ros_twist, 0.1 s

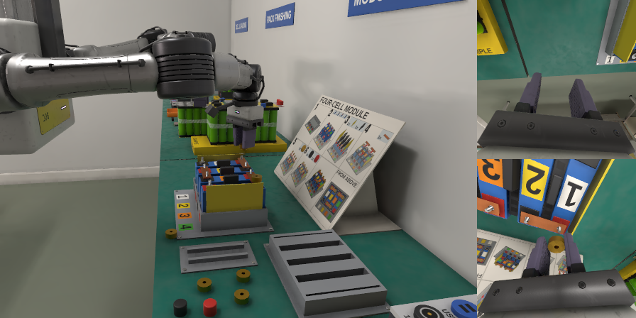R 568 -4 909, 0 -1 -100, -53 85 -1, 25. L 460 199 989, 0 0 -100, -20 -98 0, 46. Base. Camera 413 -902 1164, 15 94 -32, 99 -15 2

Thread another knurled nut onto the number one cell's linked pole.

right_twist: {linear: {x: -0.009, y: 0.011, z: -0.027}, angular: {x: 0.00, y: -0.01, z: 0.26}}
right_gripper: {position: 0.016}
left_twist: {linear: {x: 0.000, y: 0.000, z: 0.000}, angular: {x: 0.00, y: 0.00, z: 0.00}}
left_gripper: {position: 0.046}
cmd_vel: {linear: {x: 0.000, y: 0.000}, angular: {z: 0.00}}
